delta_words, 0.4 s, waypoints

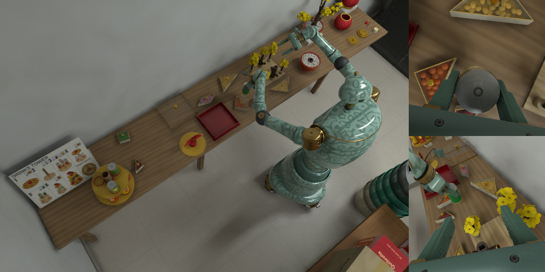R 579 1628 1408, -81 54 -24, -28 1 96, 70. L 362 1814 1224, -26 94 23, 67 0 74, 52. Base. Camera 1942, 3 91 42, 100 -4 0

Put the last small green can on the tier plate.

R right 0 L left 98 up 40 near 106 ccw 14 close 8 B500500500
